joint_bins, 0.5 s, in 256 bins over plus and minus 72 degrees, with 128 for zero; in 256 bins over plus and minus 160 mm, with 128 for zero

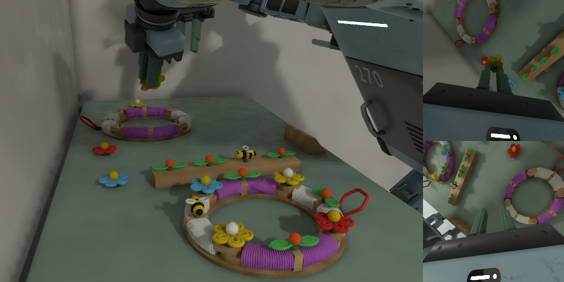R joints 134 67 -85 116 -68 81 -2, 464 -255 215, 10 40 -91, 81 -57 -16, 29. L joints 134 20 -95 91 104 -57 103, 551 -49 181, 13 -51 -85, -51 70 -50, 14. Torso joints 326. Base. Camera 533 656 305, -13 -93 -33, -99 14 2

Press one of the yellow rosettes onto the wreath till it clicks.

114 125 134 131 140 86 135 66 108 161 141 157 128 171 134 23 128 128 128 128
